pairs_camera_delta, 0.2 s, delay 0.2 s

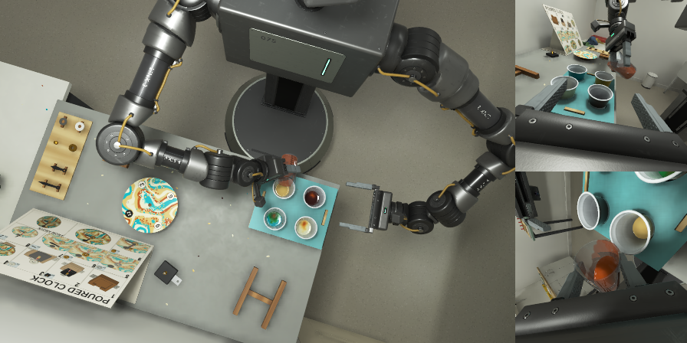R 92 4 1209, 68 3 73, -70 30 65, 56. L 263 97 1187, -97 -17 15, 19 -97 14, 110. Base. Camera 1344, 1 -13 -99

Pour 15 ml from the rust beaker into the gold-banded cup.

R: position x=+0 y=+4 z=-4 rotation rx=+17.2 ry=+3.3 rz=-0.3 grip=-5 | L: position x=+0 y=+0 z=+0
